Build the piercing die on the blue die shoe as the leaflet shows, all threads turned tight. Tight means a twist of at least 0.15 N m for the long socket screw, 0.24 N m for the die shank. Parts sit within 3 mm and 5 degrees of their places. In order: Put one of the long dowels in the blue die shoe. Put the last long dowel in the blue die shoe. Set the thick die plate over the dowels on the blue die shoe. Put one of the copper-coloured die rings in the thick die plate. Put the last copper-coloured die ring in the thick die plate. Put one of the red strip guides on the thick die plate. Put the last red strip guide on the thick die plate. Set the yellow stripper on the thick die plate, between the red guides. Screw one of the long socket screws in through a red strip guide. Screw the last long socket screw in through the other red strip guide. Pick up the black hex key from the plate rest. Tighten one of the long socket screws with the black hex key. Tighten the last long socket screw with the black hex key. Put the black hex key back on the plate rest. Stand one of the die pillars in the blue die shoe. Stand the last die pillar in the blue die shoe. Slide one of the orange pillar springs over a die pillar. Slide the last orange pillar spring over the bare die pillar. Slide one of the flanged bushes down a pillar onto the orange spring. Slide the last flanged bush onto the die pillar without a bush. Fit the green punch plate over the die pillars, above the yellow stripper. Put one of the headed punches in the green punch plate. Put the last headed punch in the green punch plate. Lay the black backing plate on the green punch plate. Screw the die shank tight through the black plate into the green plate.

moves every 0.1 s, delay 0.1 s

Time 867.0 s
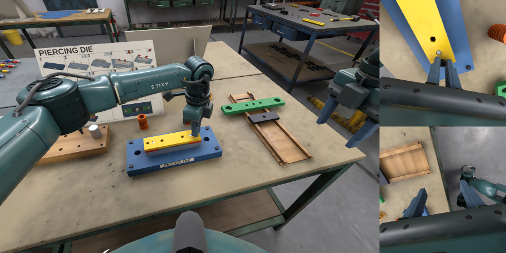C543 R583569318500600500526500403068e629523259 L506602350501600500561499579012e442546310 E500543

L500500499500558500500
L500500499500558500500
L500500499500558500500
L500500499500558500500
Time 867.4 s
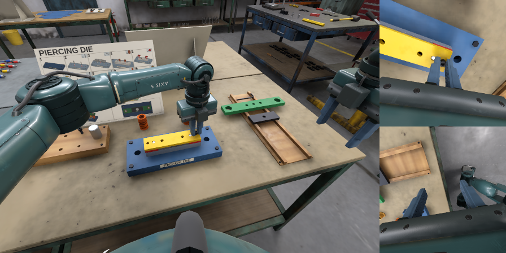C543 R583569318500600500526500403068e629523259 L506602350501600500598499518012e442545310 E500543

L500500499500558500500
L500500499500558500500
L500500499499558500500
L500500499499546500500
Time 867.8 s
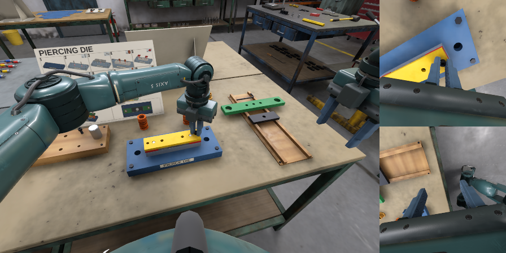C543 R583569318500600500526500403068e629523259 L506602350501600500580499439012e442545310 E500543

L500500499500524500500
hold
hold
L500500499500500500512
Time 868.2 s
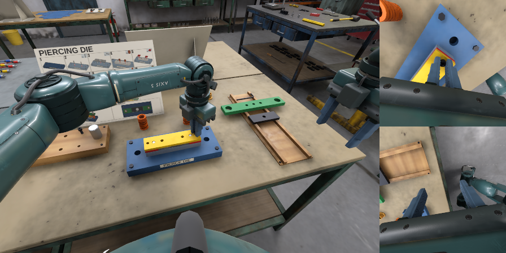C543 R583569318500600500526500403068e629523259 L506602350501600500565499424012e442545310 E500543

hold
hold
hold
L500500500500496500500
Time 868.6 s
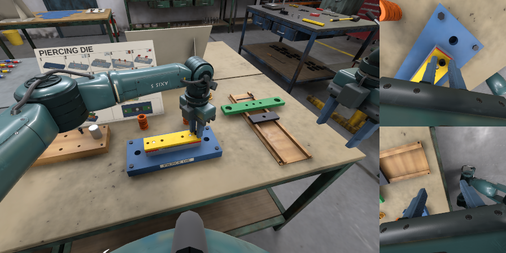C543 R583569318500600500526500403068e629523259 L506602350501600500565499424024e442545310 E500543

L500500500500476500500
L500500500500456500500
L500500500500445500500
L500500500500442500500
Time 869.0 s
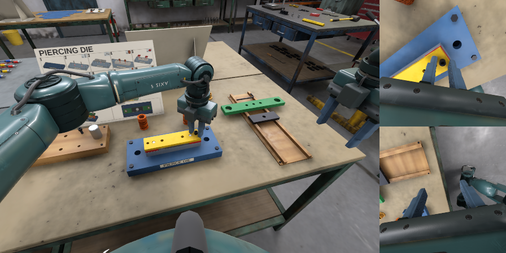C543 R583569318500600500526500403068e629523259 L506603350501600500594499467024e442545310 E500543

L500500500500441500500
L500500500500442500500
L500500500500442500500
L500500500500442499500
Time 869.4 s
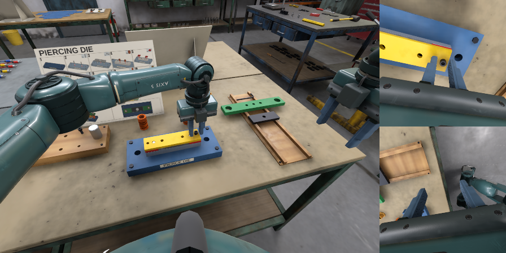C543 R583569318500600500526500403068e629523259 L506603350501600500588499548024e442545310 E500543

L500500500500442499500
L500500500500442500500
L500500500500443500500
L500500500500442500500e501505500
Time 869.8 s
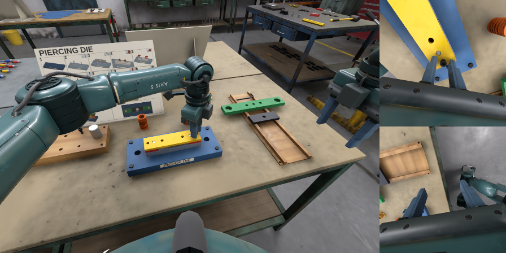C543 R583569318500600500526500403068e629523259 L506602350501600500523499597024e442546310 E500543

L500500500500442500500
L500500500499442500500
L500500500500442500500
L500500500500442500500
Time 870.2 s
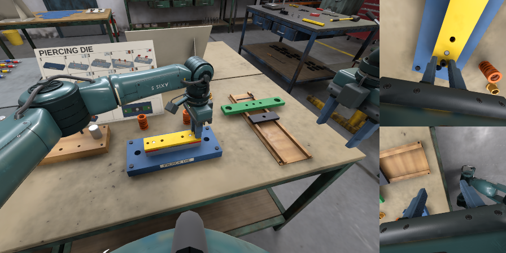C543 R583569318500600500526500403068e629523259 L506603350501600500443501582024e442547310 E500543

L500500500500442500500
L500500500500442500500
L500500500500442500500
L500500500500443500500
